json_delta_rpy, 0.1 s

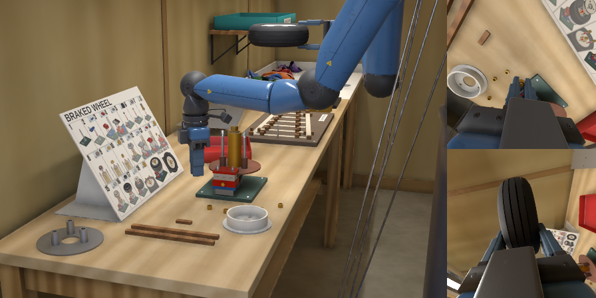R 334 -493 402, 100 5 0, 0 0 -100, 68. L 548 101 96, 0 0 -100, 50 -87 0, 12. Camera 179 1456 556, 21 -94 -28, -98 -21 -1

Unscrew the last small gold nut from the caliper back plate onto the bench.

{"right": {"grip": 0.61}, "left": {"position": {"x": 1.8, "y": 2.6, "z": -12.9}, "rotation": {"roll": 0.0, "pitch": 0.2, "yaw": -8.1}, "grip": 0.00}}
